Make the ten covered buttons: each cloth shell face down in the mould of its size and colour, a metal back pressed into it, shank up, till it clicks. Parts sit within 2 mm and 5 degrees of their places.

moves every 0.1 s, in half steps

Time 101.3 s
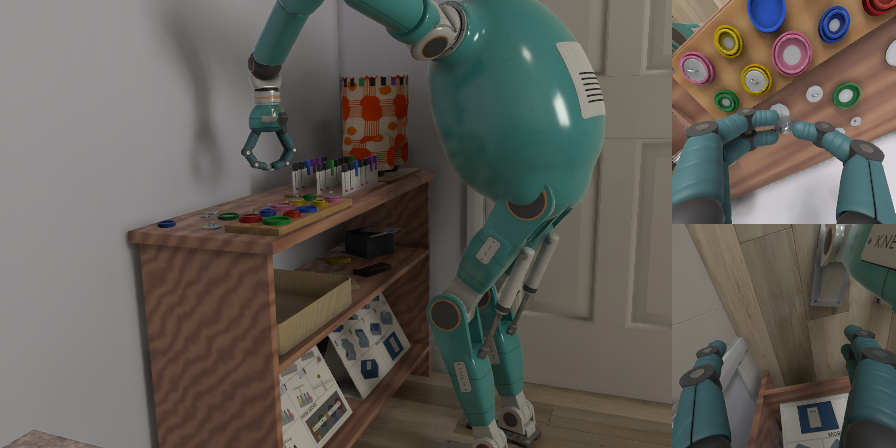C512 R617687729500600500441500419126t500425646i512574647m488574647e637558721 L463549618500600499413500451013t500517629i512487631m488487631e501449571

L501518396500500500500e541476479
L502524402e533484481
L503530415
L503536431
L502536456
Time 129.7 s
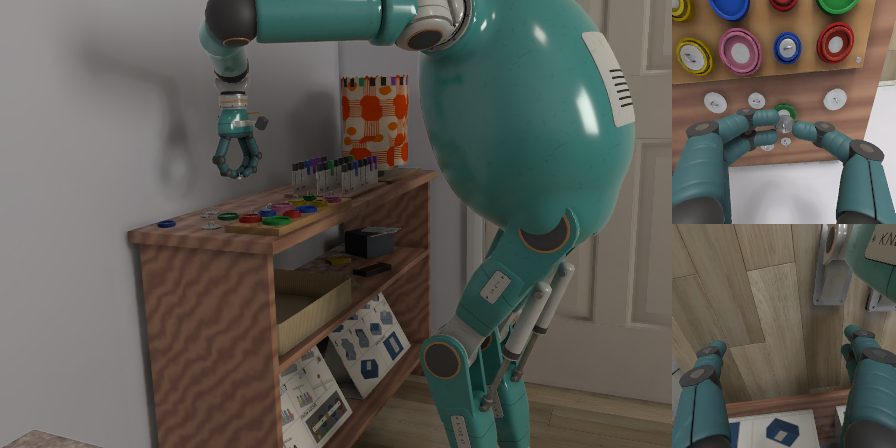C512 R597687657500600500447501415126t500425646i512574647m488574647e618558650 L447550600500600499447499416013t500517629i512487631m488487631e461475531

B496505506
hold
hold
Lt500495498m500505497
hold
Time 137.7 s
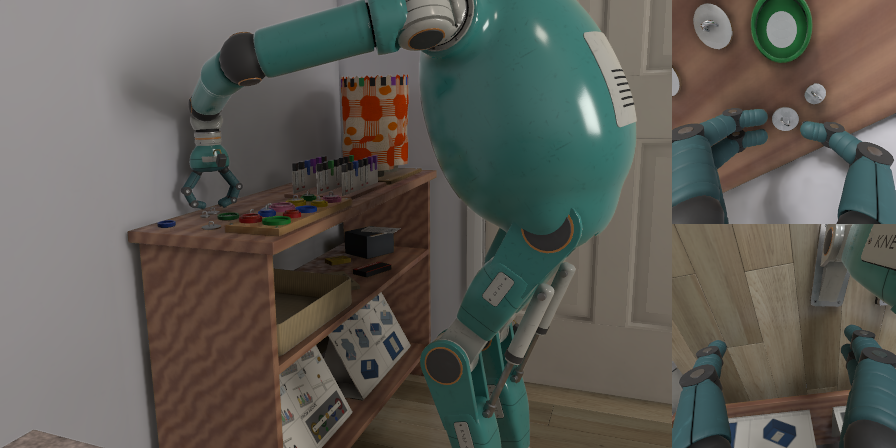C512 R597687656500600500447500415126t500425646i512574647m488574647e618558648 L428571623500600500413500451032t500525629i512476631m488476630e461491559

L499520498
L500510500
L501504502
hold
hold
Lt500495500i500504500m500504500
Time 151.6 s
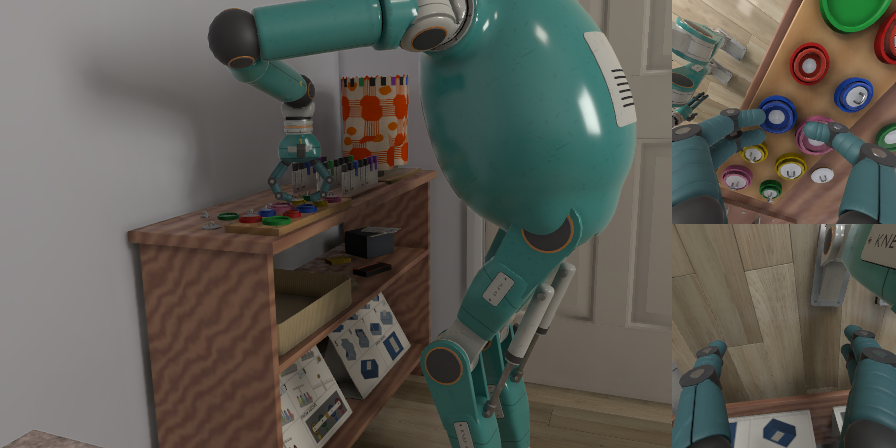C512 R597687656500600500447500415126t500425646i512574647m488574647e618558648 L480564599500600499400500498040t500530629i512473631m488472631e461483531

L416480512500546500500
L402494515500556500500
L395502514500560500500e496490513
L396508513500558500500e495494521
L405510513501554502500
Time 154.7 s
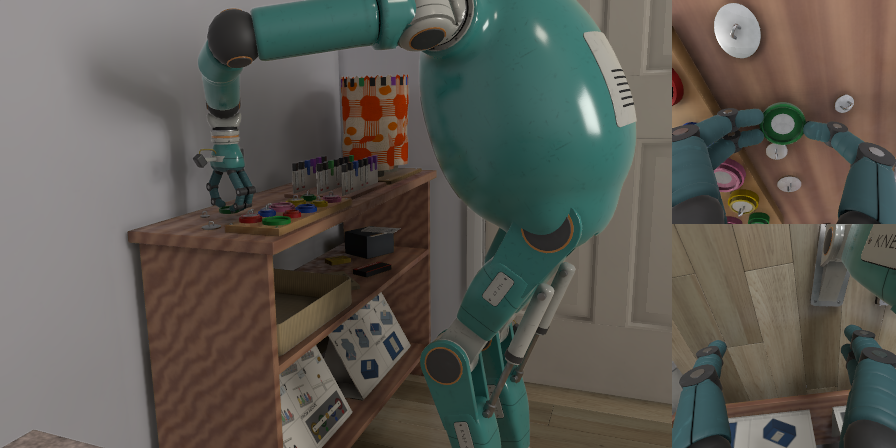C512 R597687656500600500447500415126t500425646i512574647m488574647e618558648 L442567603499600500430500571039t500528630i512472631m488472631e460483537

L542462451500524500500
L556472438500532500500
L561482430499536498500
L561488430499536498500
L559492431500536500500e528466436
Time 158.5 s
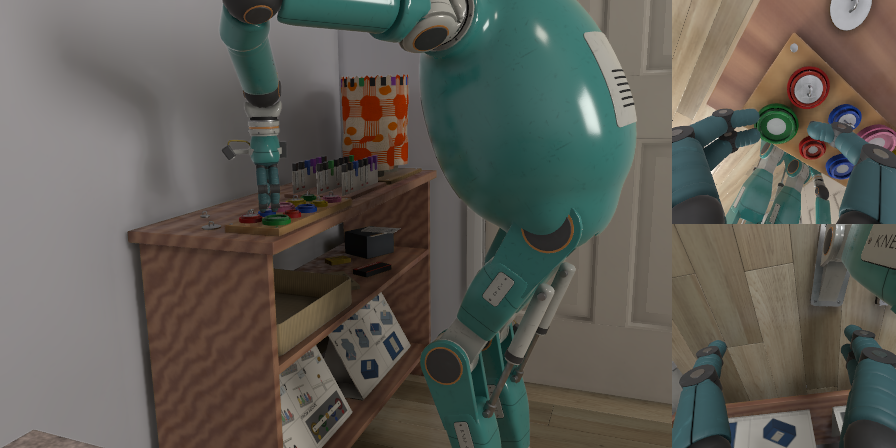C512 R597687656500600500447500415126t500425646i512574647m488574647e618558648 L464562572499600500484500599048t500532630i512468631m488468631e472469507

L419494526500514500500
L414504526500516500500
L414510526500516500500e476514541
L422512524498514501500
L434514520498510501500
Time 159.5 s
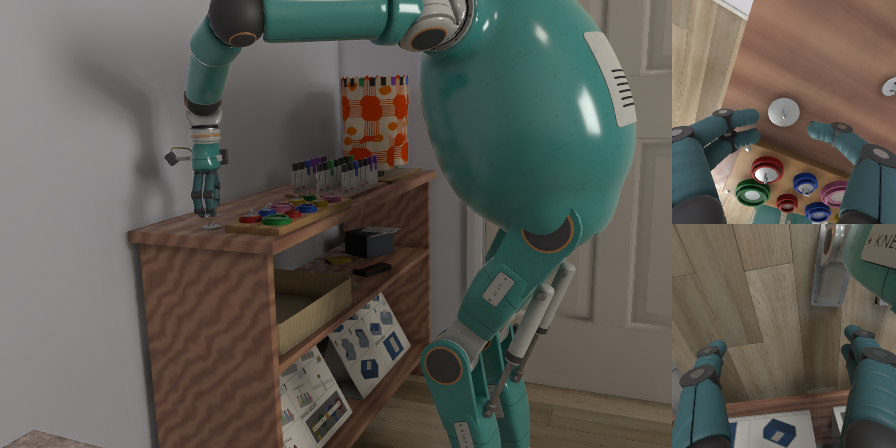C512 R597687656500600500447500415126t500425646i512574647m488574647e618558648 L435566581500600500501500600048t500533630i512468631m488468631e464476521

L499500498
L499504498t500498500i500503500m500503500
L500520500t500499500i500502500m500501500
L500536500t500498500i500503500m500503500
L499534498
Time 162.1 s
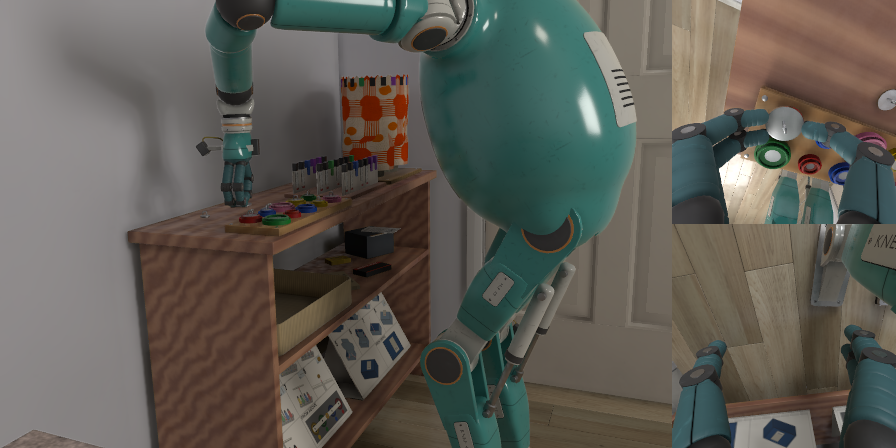C512 R597687656500600500447500415126t500425646i512574647m488574647e618558648 L455561575500600500514500599032t500526630i512477631m488477631e469470511

L586488474502514499500
L574494478499512498500
L553504484499508498500e509486486
L531510491499506498500
L513508495
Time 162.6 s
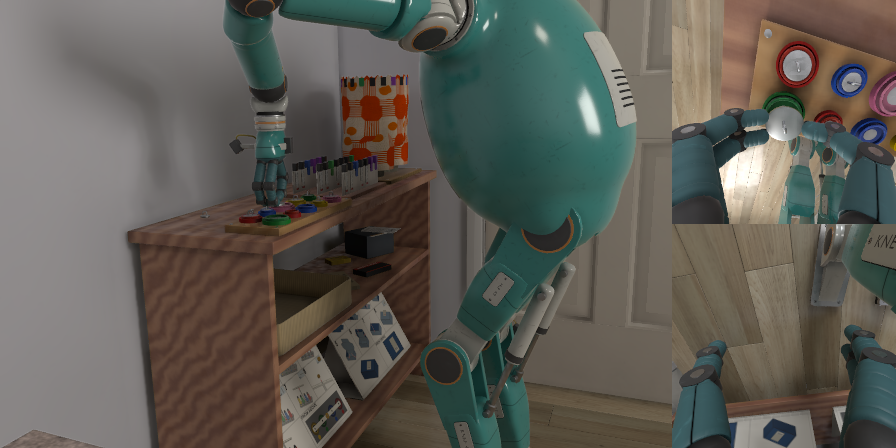C512 R597687656500600500447500415126t500425646i512574647m488574647e618558648 L470561570500600500523500597032t500526630i512477631m488477631e473466505

hold
hold
hold
L498516501
L498530501
L500528500
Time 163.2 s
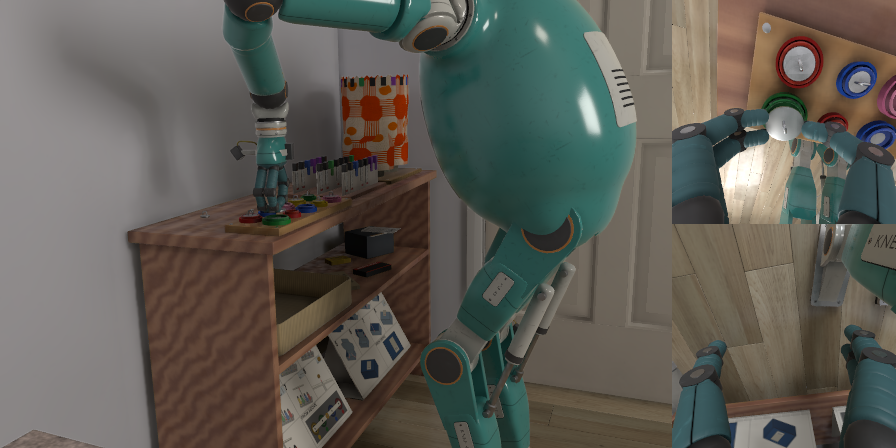C512 R597687656500600500447500415126t500425646i512574647m488574647e618558648 L470564570500600499522500597032t500526630i512477631m488477631e472468506

L500516500
hold
L500502500
hold
hold
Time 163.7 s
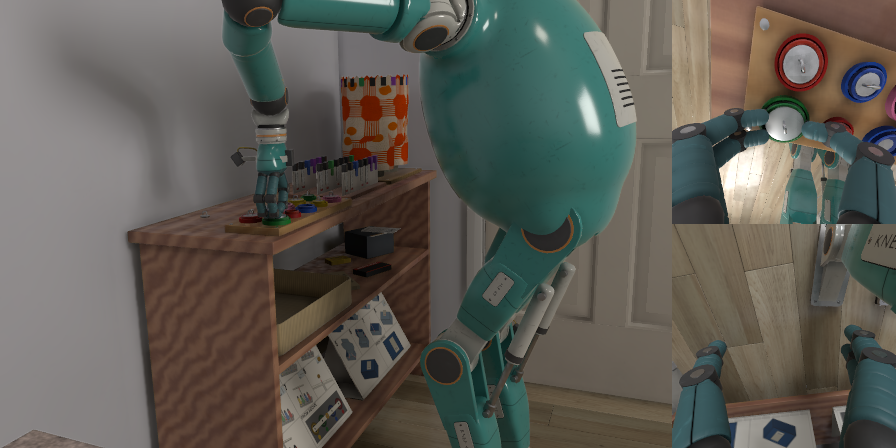C512 R597687656500600500447500415126t500425646i512574647m488574647e618558648 L470566570500600499522500597032t500526630i512477631m488477631e472470506

Lt500496498i500504498m500504498
L500498500t500499500i500501500m500501500
L500492500t500501500i500499500m500499500
L498486496t500502500i500497500m500497500
L496484484t500504500i500496500m500496500
L494486471t500504500i500494500m500494500
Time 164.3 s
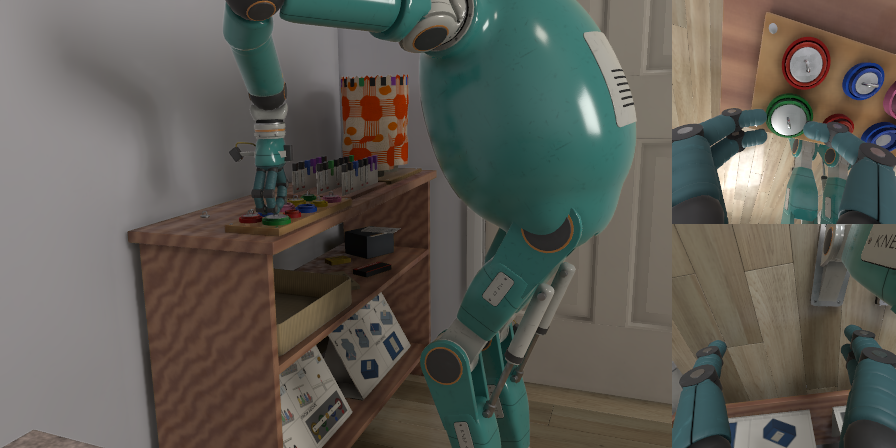C512 R597687656500600500447500415126t500425646i512574647m488574647e618558648 L469563568500600499522500597037t500529630i512475631m488475631e473468505

L494494467
L494502471t500501500
L496514484
L499526494
L501532497
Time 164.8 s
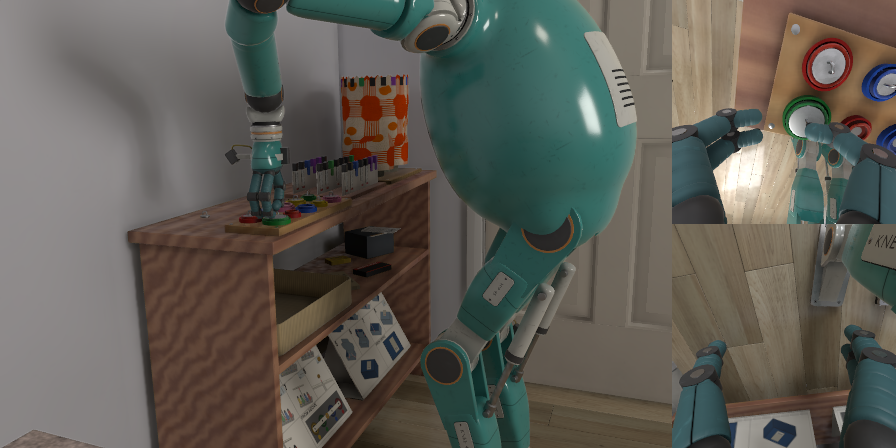C512 R597687656500600500447500415126t500425646i512574647m488574647e618558648 L468565564500600501523499597041t500528626i512471631m488471631e476466501

L500538496
L500538491
L501530488t500504507
L500514487t500505510
L500496487t500505511
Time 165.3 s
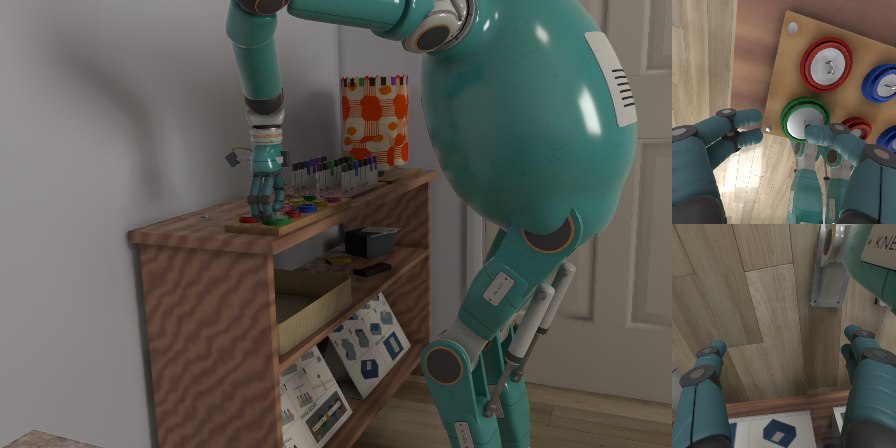C512 R597687656500600500447500415126t500425646i512574647m488574647e618558648 L468565564501600502523498597041t500529625i512471631m488471631e476466501

L500482491t500505511
L502476495t500504509
L502482499t500503505
Lt500499498
Lt500497495
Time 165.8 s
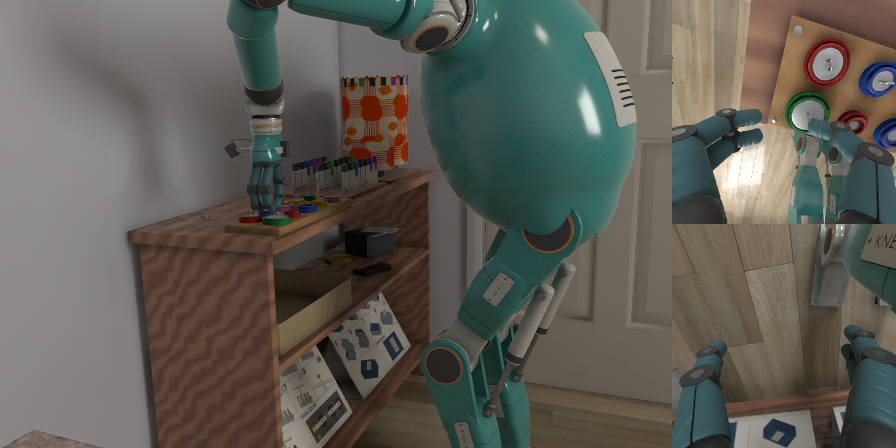C512 R597687656500600500447500415126t500425646i512574647m488574647e618558648 L468561563500600500523500597045t500533634i512471631m488471631e477464500

Lt500497495
L499498503t500498497i500504500m500504500
L497488511t500498499i500505500m500505500
L491480522t500498499i500501500m500501500
L484484544t500495498i500501499m500501499
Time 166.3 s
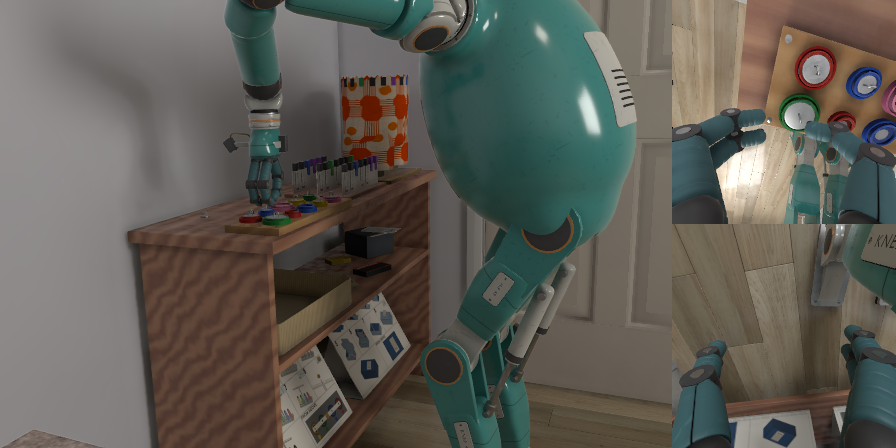C512 R597687656500600500447500415126t500425646i512574647m488574647e618558648 L467559566500600499522501597038t500529630i512474631m488474631e476464501

L477492568t500499500i500501500m500501500
L472502582t500498499i500503499m500503499e454528564
L472508586t500498499i500504499m500504499
L472510589t500499500i500501500m500501500
L471512587501498502500t500498500i500501500m500501500
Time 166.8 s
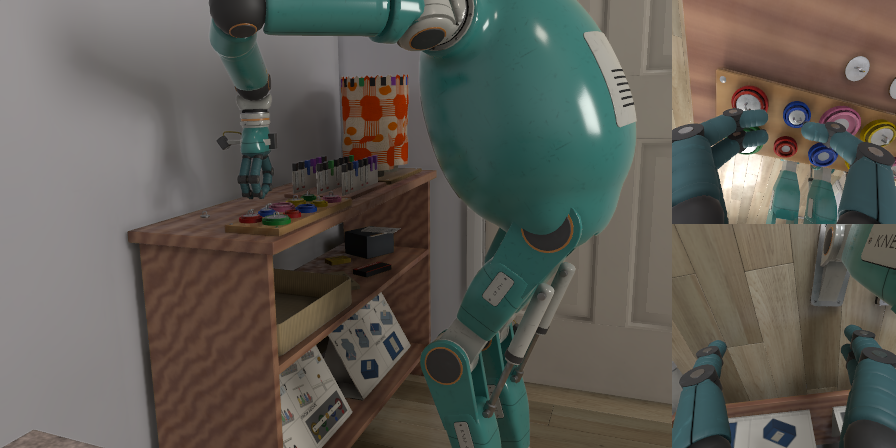C512 R597687656500600500447500415126t500425646i512574647m488574647e618558648 L460560589500600499522500597033t500526629i512477630m488477630e465472519

L469516588t500500501
L470518585t500499501i500499501m500499501
L474518576
L478518566
L485518546
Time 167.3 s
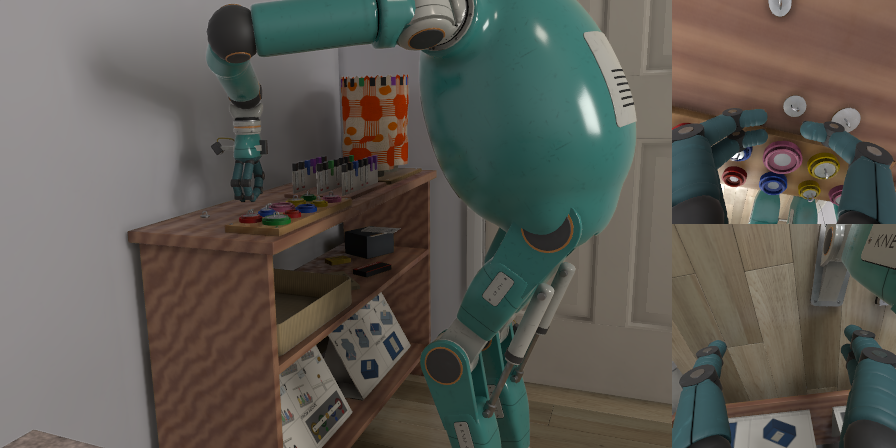C512 R597687656500600500447500415126t500425646i512574647m488574647e618558648 L452565610500600500522500598032t500525630i512476631m488476631e460481539

L491516527
L497510511
L499504503
hold
hold
L502518499e500502504
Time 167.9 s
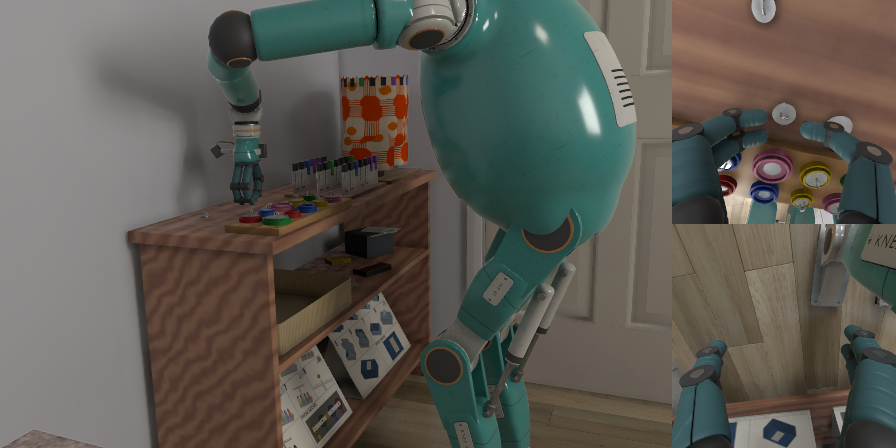C512 R597687656500600500447500415126t500425646i512574647m488574647e618558648 L452567612500600500522500598032t500525630i512476631m488476631e459483543

L502536499
L502534499500502500500
L502522499
L500512500
hold
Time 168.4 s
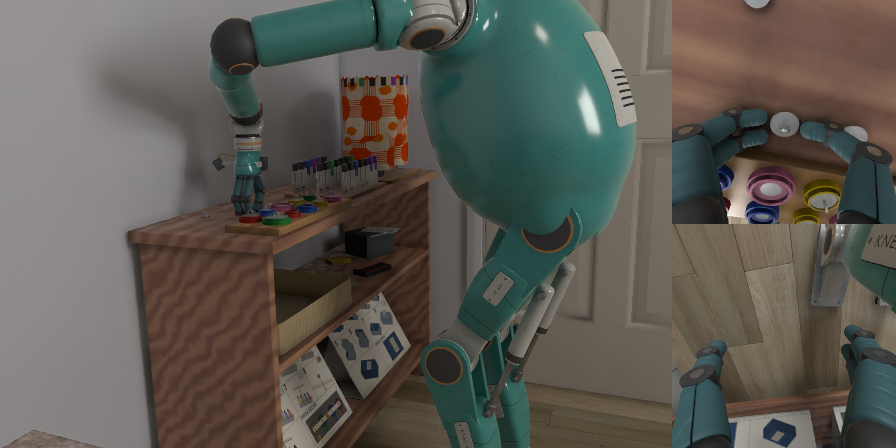C512 R597687656500600500447500415126t500425646i512574647m488574647e618557648 L452573612500600500522500597032t500525630i512476631m488476631e460486544

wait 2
Lt500495500i500505500m500505500
L500498500
Li500505500m500505500
Lt500497500i500505500m500505500
Li500505500m500505500
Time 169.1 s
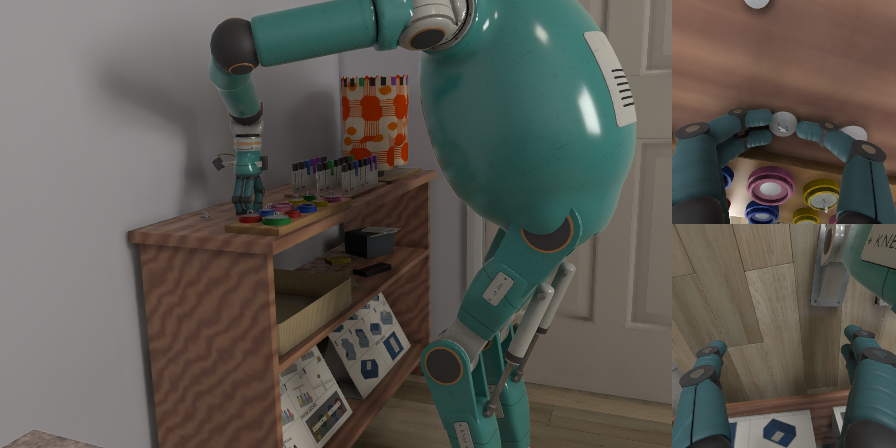C512 R597687656500600500447500415126t500425646i512574647m488574647e618557648 L452573612500600500522500597023t500520630i512481631m488481631e460486544

Lt500502500i500501500m500501500
Lt500500498i500502498m500502498
Lt500497497i500503498m500503498
Lt500496497i500503498m500503498
hold
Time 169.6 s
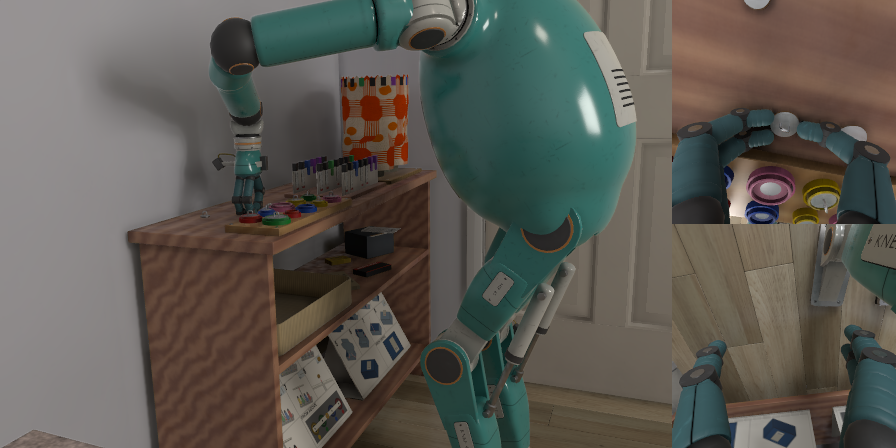C512 R597687656500600500447500415126t500425646i512574647m488574647e618557648 L452573612500600500522500597022t500522629i512482631m488482630e460486544

Lt500494498i500505498m500505498
hold
hold
hold
hold
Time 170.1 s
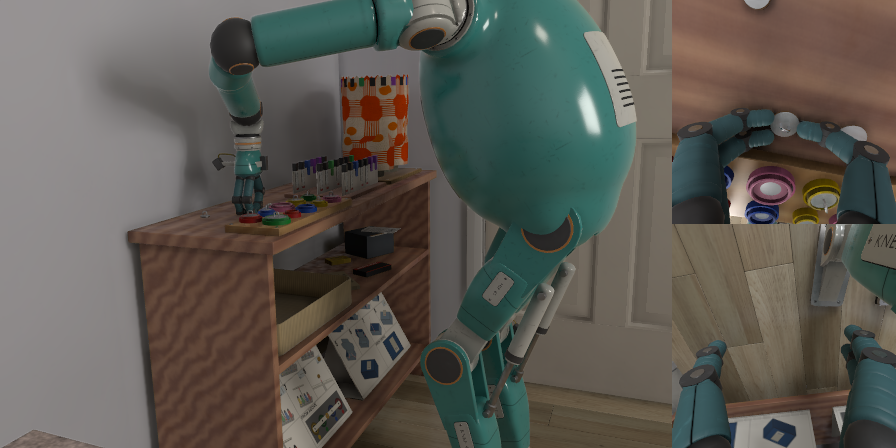C512 R597687656500600500447500415126t500425646i512574647m488574647e618557648 L452573612500600500522500597022t500522630i512482630m488483630e460486544

hold
L500496500
L502490499
L507476496
L518462491
L539456484
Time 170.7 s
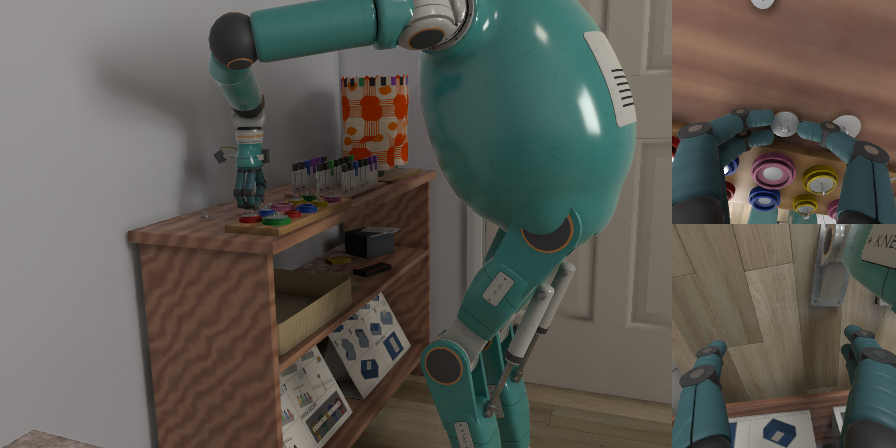C512 R597687656500600500447500415126t500425646i512574647m488574647e618557648 L454568611500600500523500597022t500522630i512483630m488483630e459483542

L561460475
L578468469
L584476466
L582486467e503486480
L572492470
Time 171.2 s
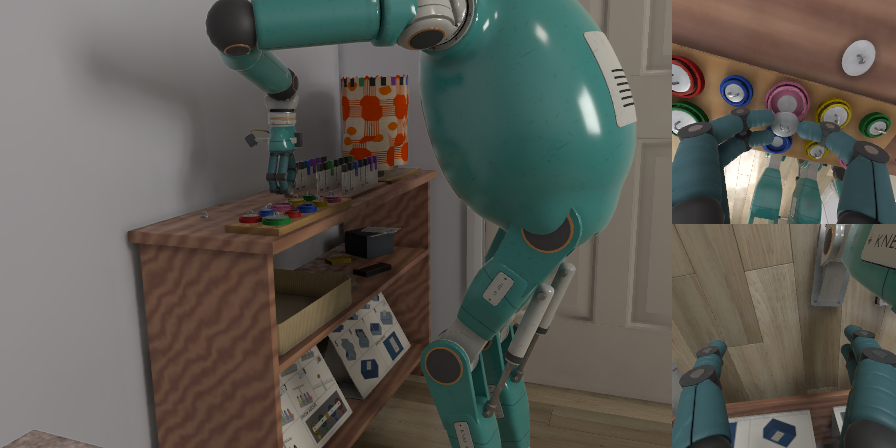C512 R597687656500600500447500415126t500425646i512574647m488574647e618558648 L474560603499600500522500597022t500522630i512483630m488483630e460478534

L557500475
L539508484
L519510493
L508504498
hold
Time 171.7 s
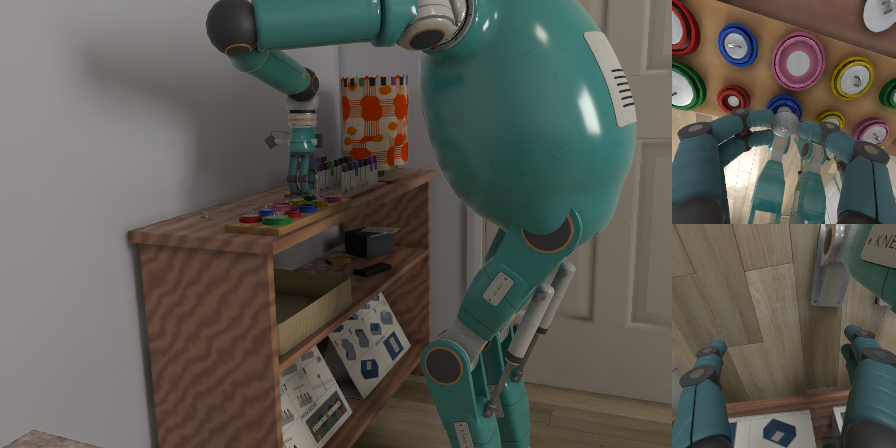C512 R597687656500600500447500415126t500425646i512574647m488574647e618558648 L483561599499600500522500597022t500522630i512483630m488483630e461479532

L500500500
hold
hold
L500518500
L500532500
L498528501
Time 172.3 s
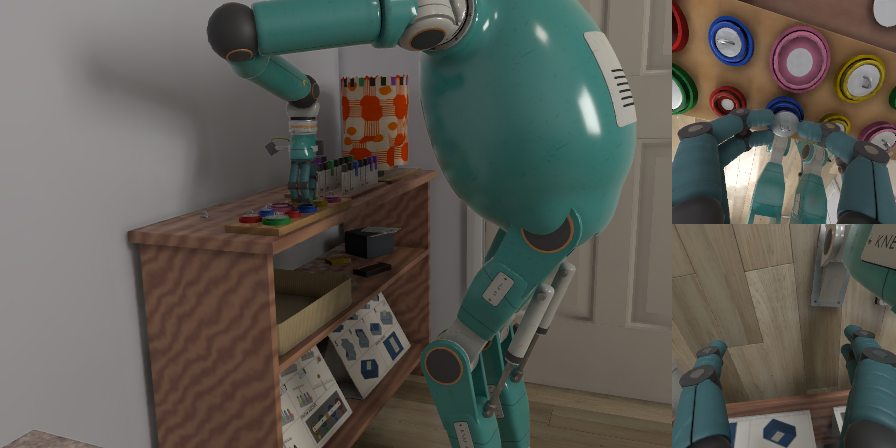C512 R597687656500600500447500415126t500425646i512574647m488574647e618558648 L483565599500600500522500597022t500522630i512483630m488483630e461481533

L497516499
L500508500
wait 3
L500500500t500497498i500502499m500502499
L500498500t500500501i500501500m500501500
L500492500t500502500i500498500m500498500
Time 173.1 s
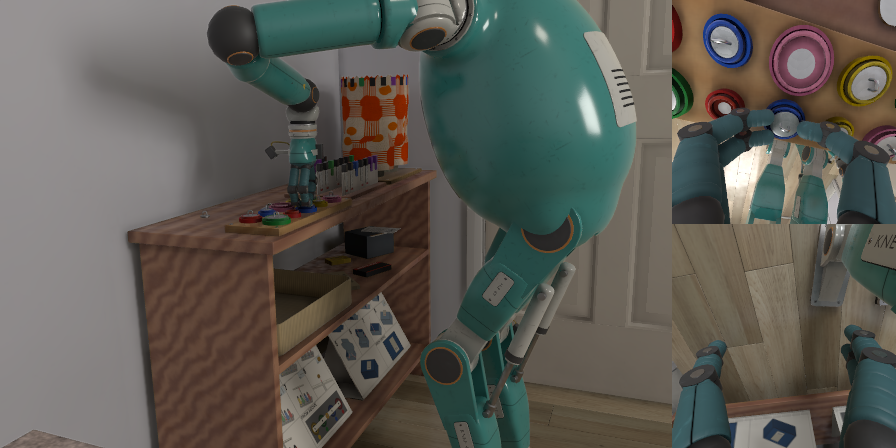C512 R597687656500600500447500415126t500425646i512574647m488574647e618558648 L483566599500600500522500597022t500522630i512482631m488483631e461482533

L499486498t500503500i500497500m500497500
L498484488t500505499i500494500m500494500
L496486475t500503500i500494500m500494500
L494494471i500496500m500496500
L494504476
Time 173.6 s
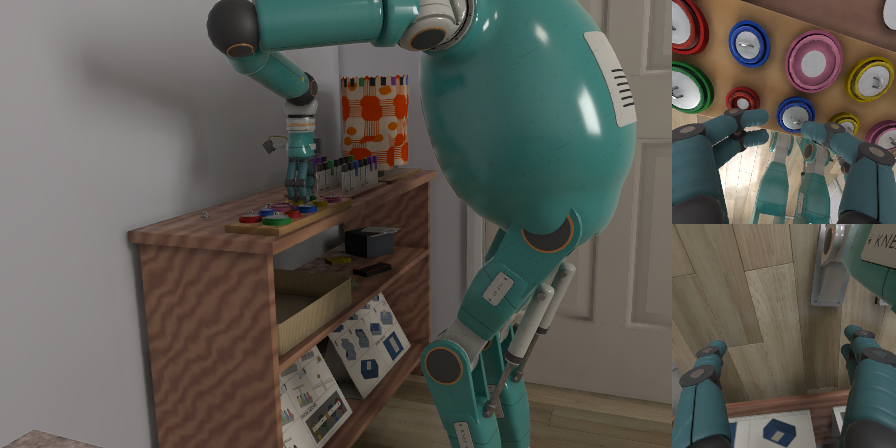C512 R597687656500600500447500415126t500425646i512574647m488574647e618558648 L482563595500600500522500597033t500526630i512477631m488477631e462479528

L497516486t500499500
L498524496
L498534496
L499542494
L499538489t500502505
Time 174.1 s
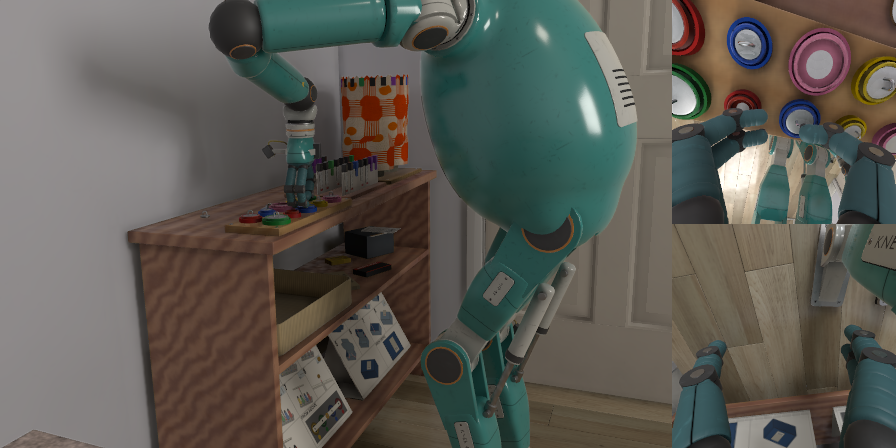C512 R598687656500600500447500415126t500425646i512574647m488574647e618557648 L482566595499600503523498597030t500523623i512476631m488476631e462481527

L498532488493498499500t500504509
L497516486t500505511
L497500486t500506512e496488506
L498486488t500505511e498484505
L499480494t500504508
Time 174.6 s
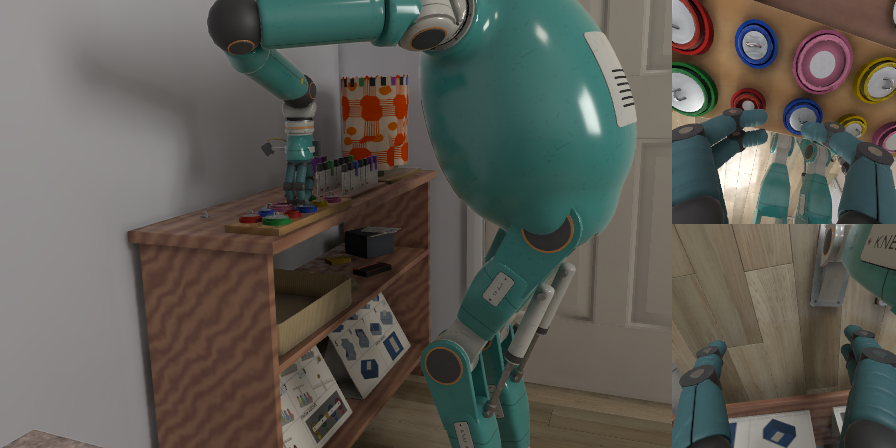C512 R597687656500600500447500415126t500425646i512574647m488574647e618558648 L482564593500600501522499597033t500526631i512476631m488476631e462478526

L499484498
Lt500500499
Lt500497496
Lt500497495
L499498503t500502496i500496500m500496500
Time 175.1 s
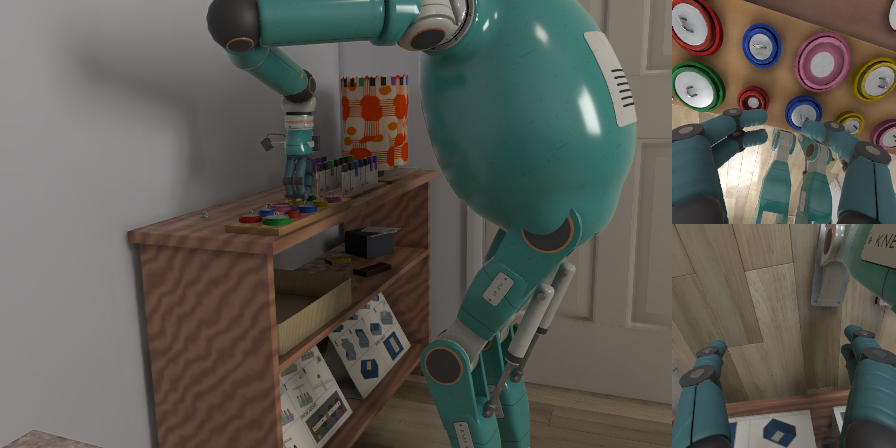C512 R597687656500600500447500415126t500425646i512574647m488574647e618558648 L482562593500600500522500597033t500526631i512476631m488476631e462477526

L496488509t500504498i500495500m500495500
L489480519
L475484540
L462494562
L455506575
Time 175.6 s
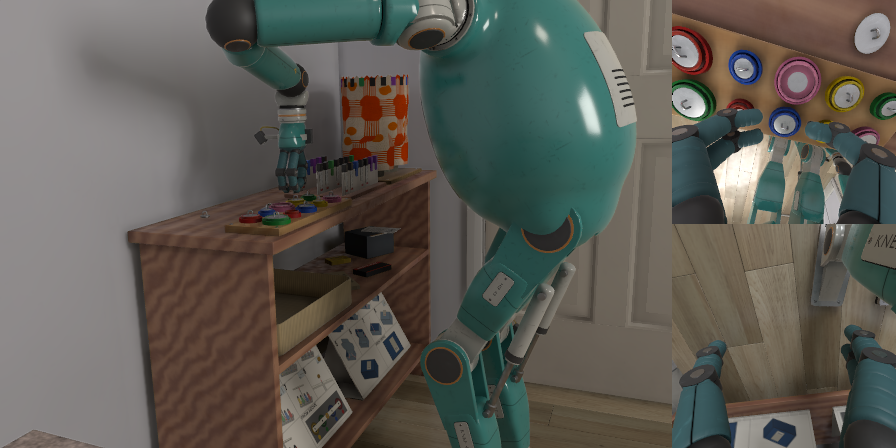C512 R597687656500600500447500415126t500425646i512574647m488574647e618558648 L477558602500600500522501597042t500530629i512471631m488471631e460477533

L453512578
L453516578e492516572
L453518578
L457520569
L465520559
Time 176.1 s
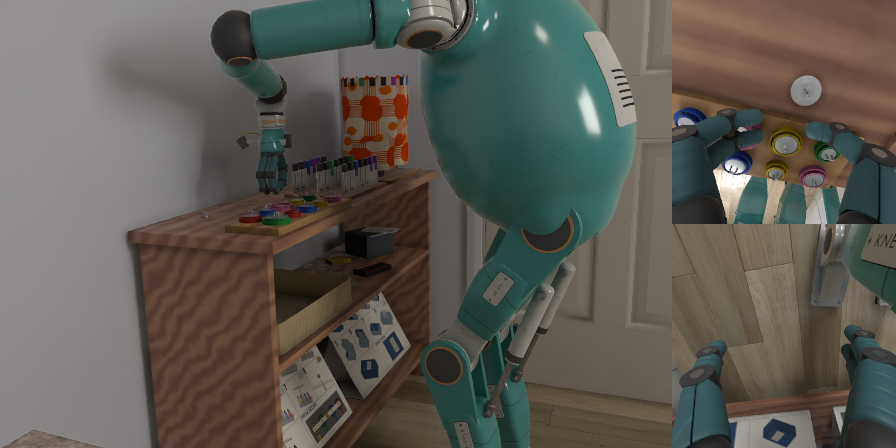C512 R597687656500600500447500415126t500425646i512574647m488574647e618558648 L464563623500600499522501597042t500530629i512471631m488471631e459483552

L475520540
L485518523
L494512510
hold
hold
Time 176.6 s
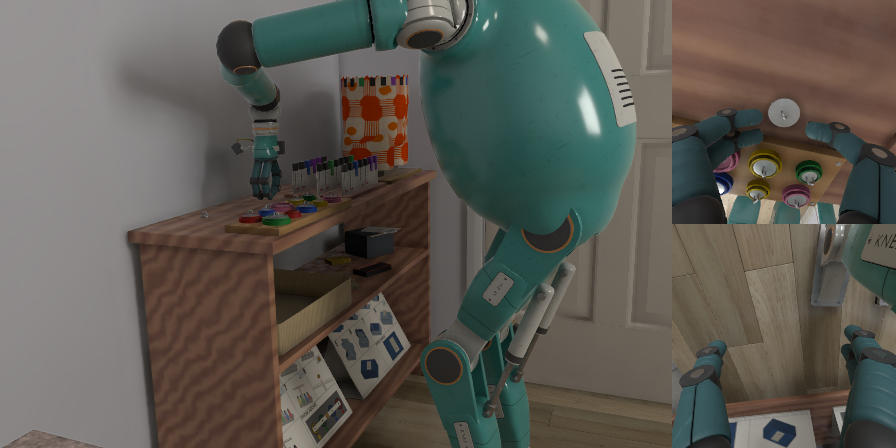C512 R597687656500600500447500415126t500425646i512574647m488574647e618558648 L460567629500600499522501597042t500530629i512471631m488471631e460486558

hold
hold
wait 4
L500520500500498500500
L500536500
L502534499
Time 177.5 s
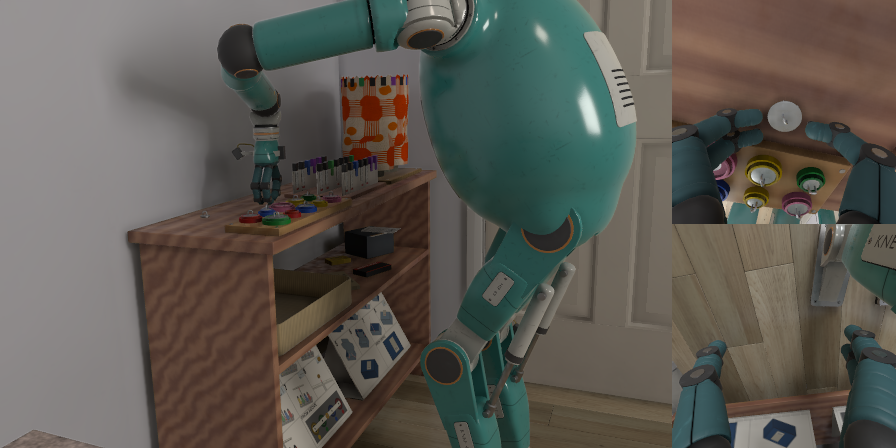C512 R597687656500600500447500415126t500425646i512574647m488574647e618558648 L460570629500600499521501598042t500530629i512471631m488471631e460488559

L500522500
L500510500
L500504500
hold
hold
Lt500494500i500504500m500504500
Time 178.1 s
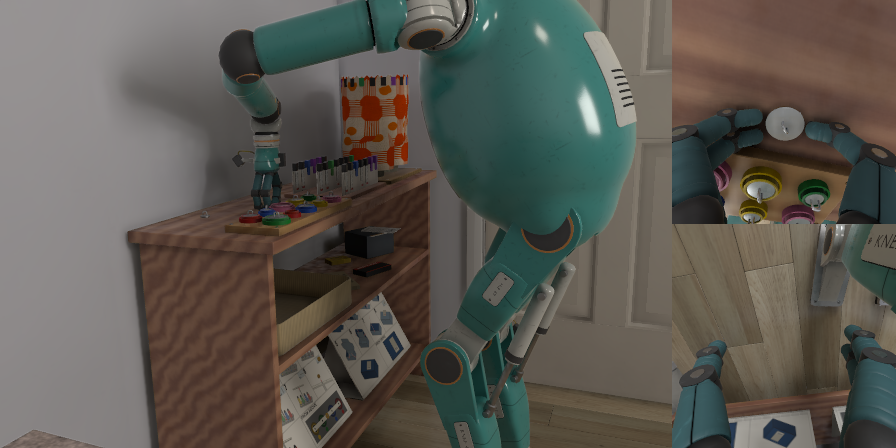C512 R597687656500600500447500415126t500425646i512574647m488574647e618558648 L460573629500600499521501598042t500530629i512471631m488471631e460490559

Lt500493500i500505500m500505500
Li500505500m500505500
Li500505500m500505500
Lt500503500i500501500m500505500
Lt500501499i500502499m500501499
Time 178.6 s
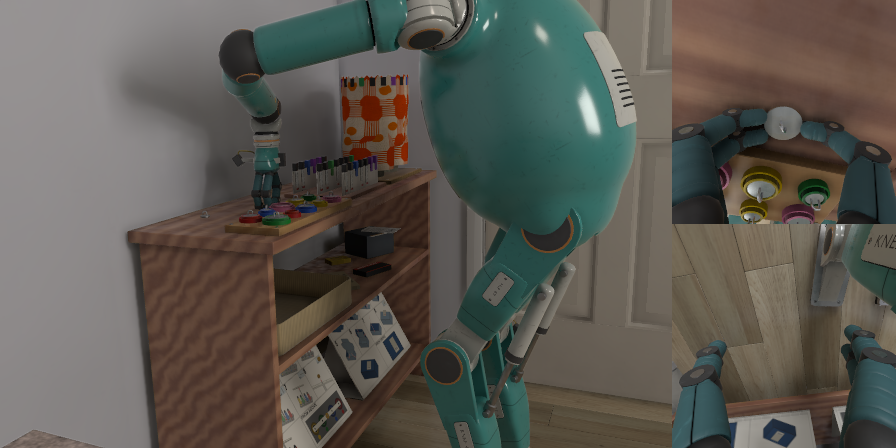C512 R597687656500600500447500415126t500425646i512574647m488574647e618558648 L460573629500600500521501598033t500526630i512476631m488477631e460489559

Lt500499498i500502498m500502498
Li500502499
L500498500i500502500m500501500
L500492500t500497499
L501482497i500503499m500502500
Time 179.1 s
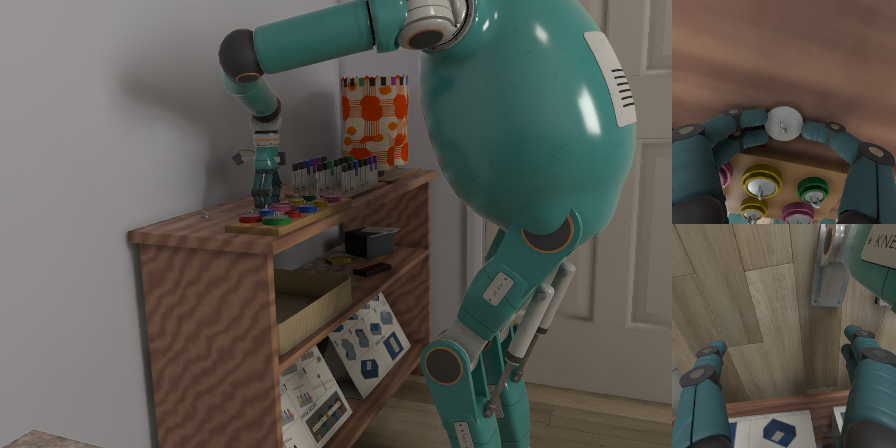C512 R597687656500600500447500415126t500425646i512574647m488574647e618558648 L460572629500600500521501598032t500526629i512476631m488477631e460489559

L506464486500494500500t500496499m500503499
L512450471499488498500i500504498
L522452446499480498500
L530460424500472500500i500505498
L532474418500470500500t500495499m500504499e501468423
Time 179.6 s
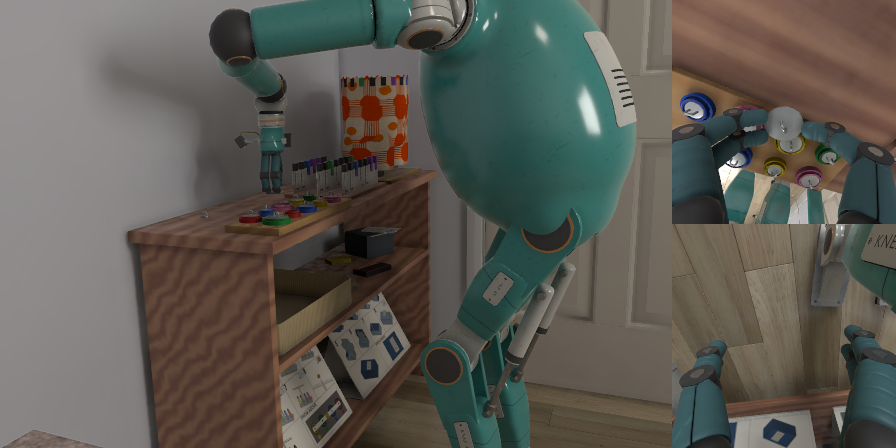C512 R597687656500600500447500415126t500425646i512574647m488574647e618558648 L466561615500600500504500600032t500526629i512476631m488477631e459482547

L530486428499472498500
L522500451499480498500t500494498
L512508471500488500500i500506498
L504508487
hold
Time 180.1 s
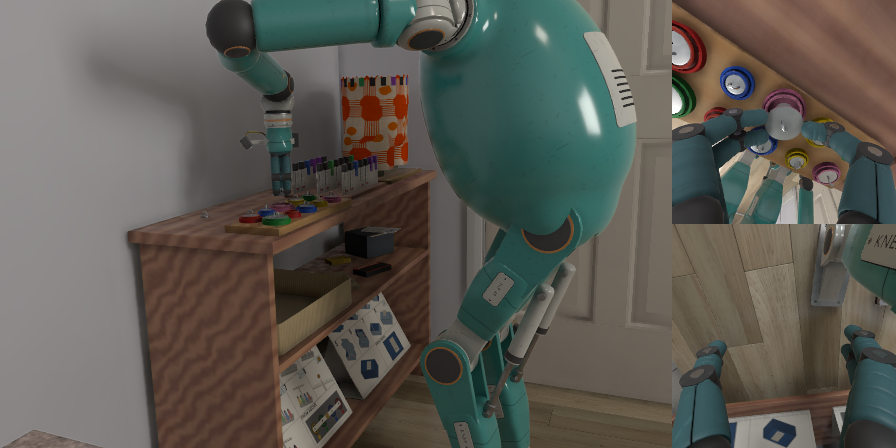C512 R597687656500600500447500415126t500425646i512574647m488574647e618558648 L470561605500600500490500600032t500526630i512477631m488477631e460479535

hold
hold
L500516500
L500530500
L500528500
L500518500
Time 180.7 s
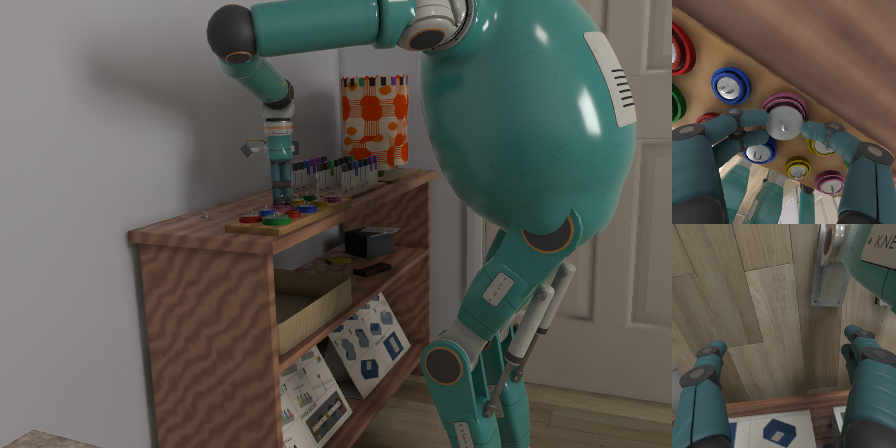C512 R597687656500600500447500415126t500425646i512574647m488574647e618558648 L470566605500600500491500600032t500526630i512477631m488477631e460482536

L500508500
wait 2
Lt500497499i500503499m500502499
L500498500t500500501i500501500m500501500
L500492500t500502500i500498500m500498500
L499486498t500503500i500497500m500497500
